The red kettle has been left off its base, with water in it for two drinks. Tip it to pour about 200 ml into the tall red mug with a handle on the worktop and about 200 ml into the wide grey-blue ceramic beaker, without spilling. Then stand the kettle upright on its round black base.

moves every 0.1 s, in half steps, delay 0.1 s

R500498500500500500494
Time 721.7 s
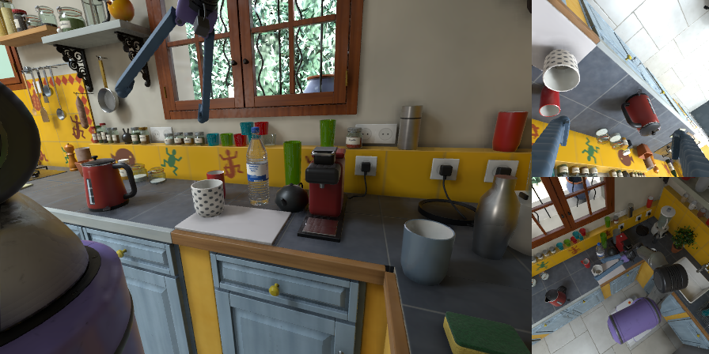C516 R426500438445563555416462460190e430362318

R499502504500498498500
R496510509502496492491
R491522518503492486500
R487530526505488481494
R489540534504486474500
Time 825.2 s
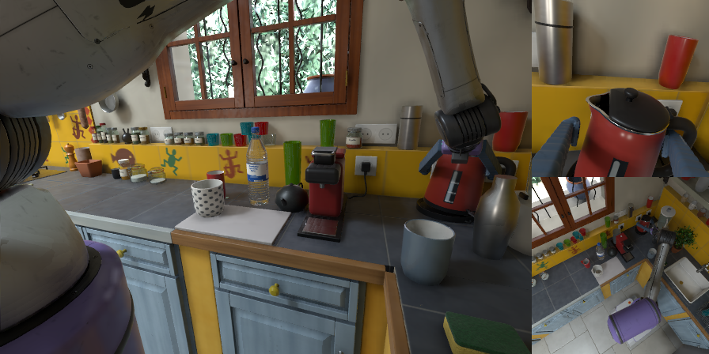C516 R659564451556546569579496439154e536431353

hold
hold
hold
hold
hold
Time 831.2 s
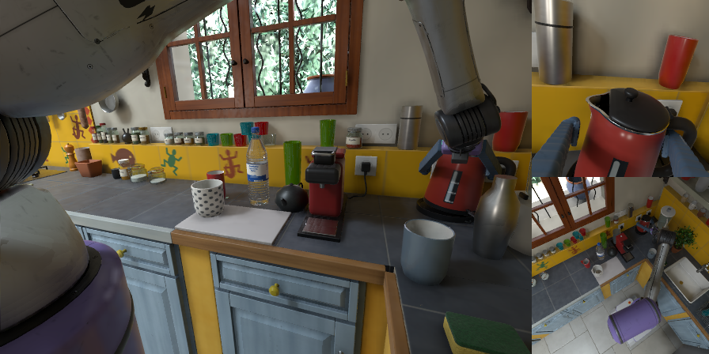C516 R659564451556546569579496439154e536431353

hold
hold
hold
hold
hold
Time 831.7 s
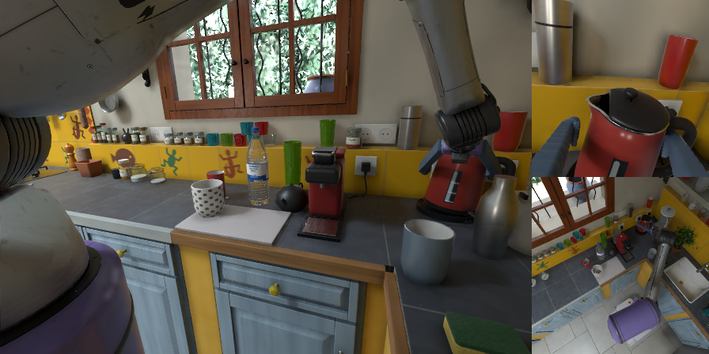C516 R659564451556546569579496439154e536431353

hold
hold
hold
hold
hold
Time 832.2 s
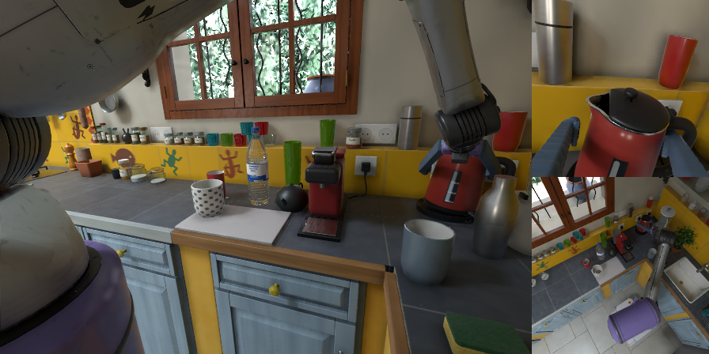C516 R659564451556546569579496439154e536431353

hold
hold
hold
hold
hold
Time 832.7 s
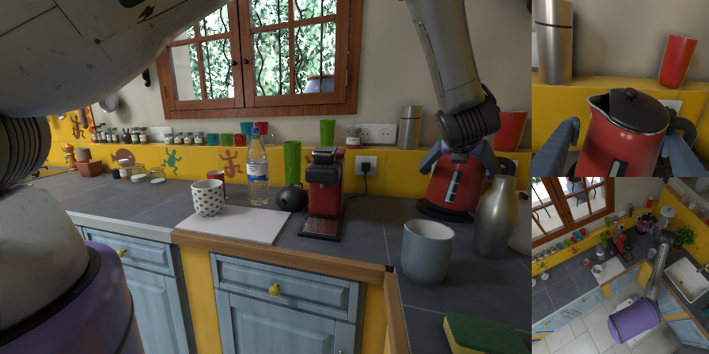C516 R659564451556546569579496439154e536431353

hold
hold
hold
hold
hold
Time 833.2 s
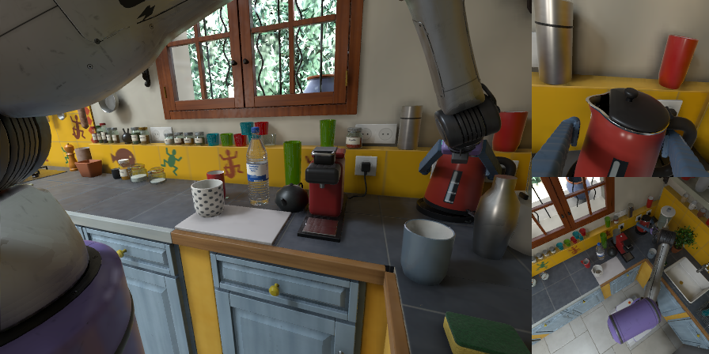C516 R659564451556546569579496439154e536431353

hold
hold
hold
hold
hold
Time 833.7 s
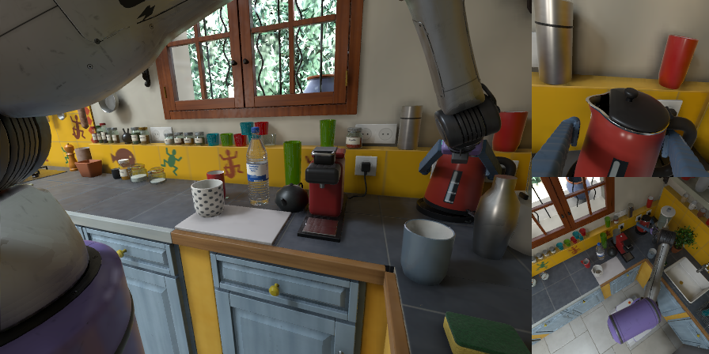C516 R659564451556546569579496439154e536431353

hold
hold
hold
hold
hold
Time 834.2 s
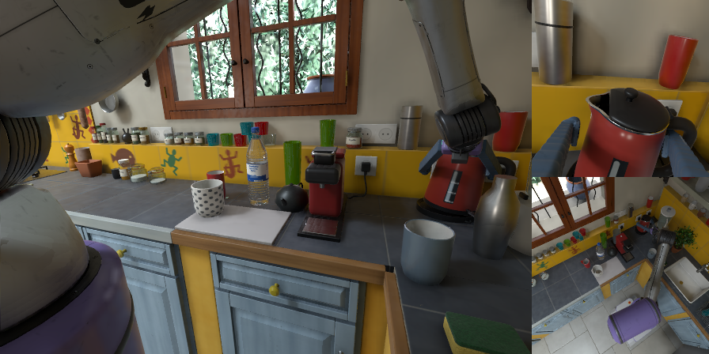C516 R659564451556546569579496439154e536431353

hold
hold
hold
hold
R496496501
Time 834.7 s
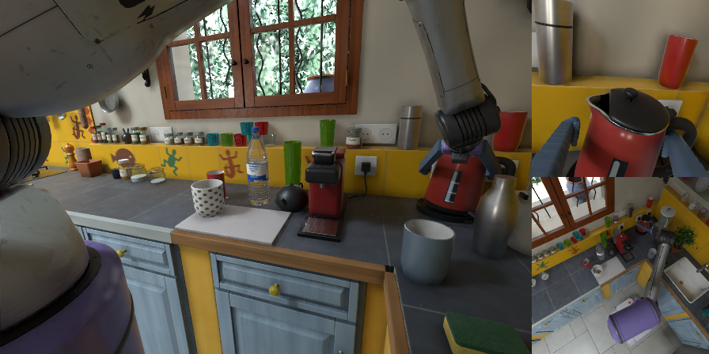C516 R659564451556546569579496439154e536431353

R491496502
R489496503
R491496504
R493496504
hold
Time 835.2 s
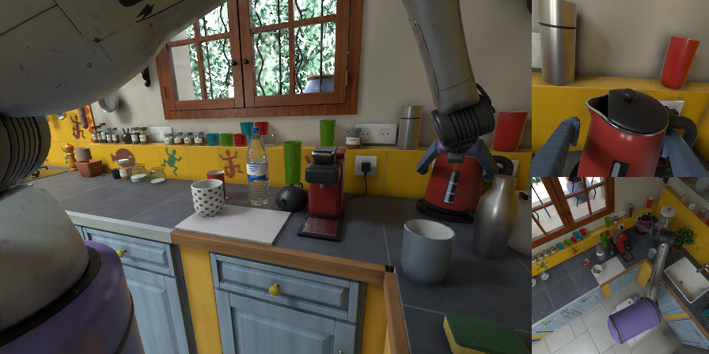C516 R657564452556546569579496439154e535430353

R496498501
R498498500
R498496500500500500460
R500496498500500500460
R498498500500500500460
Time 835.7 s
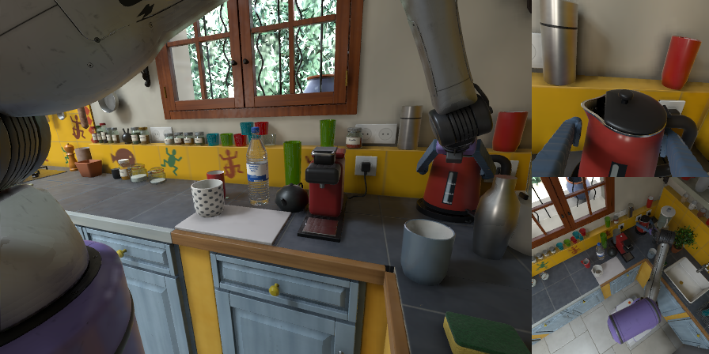C516 R657564452556546569579496439131e535430354

R500498500500500500490
R500498500500498500490
R500498500500498500490
hold
R500498500500500498500
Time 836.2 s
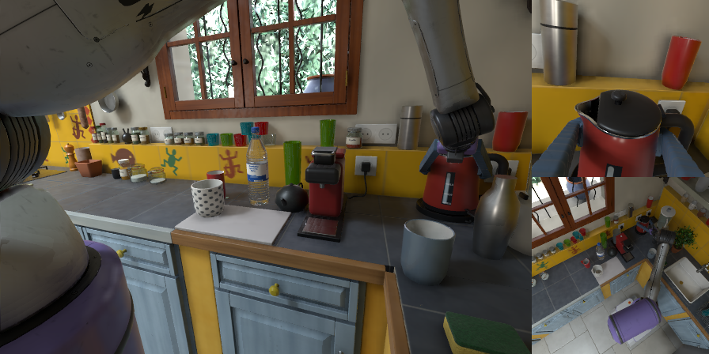C516 R657564452556546569579496439131e535430353

hold
R500498500
hold
hold
hold
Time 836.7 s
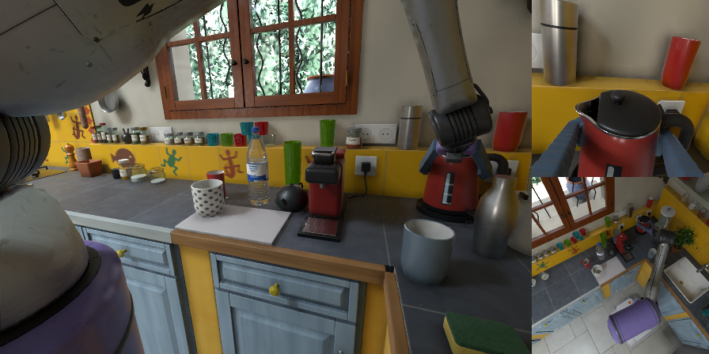C516 R657564452556546569579496439131e535430354

hold
hold
hold
hold
hold
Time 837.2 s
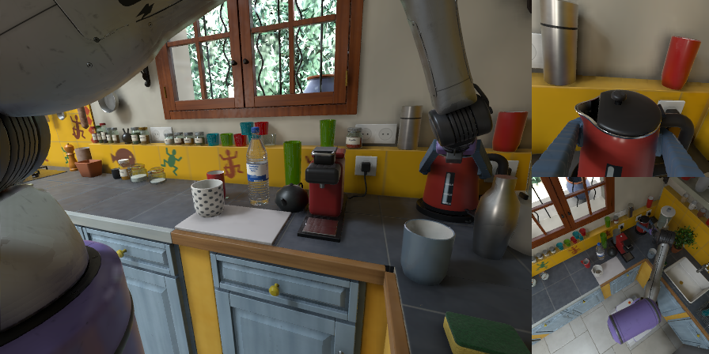C516 R657564452556546569579496439131e535430354

hold
R500494500
R500492502
R498486501498500501500
R498482501497500503500
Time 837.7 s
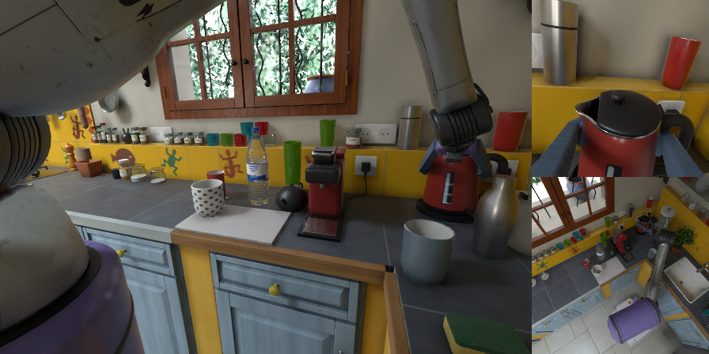C516 R657564452556547569579496439131e534429354

R495480503497500503500
R496480501496500501500
R498482500
R499482498499500498500
hold
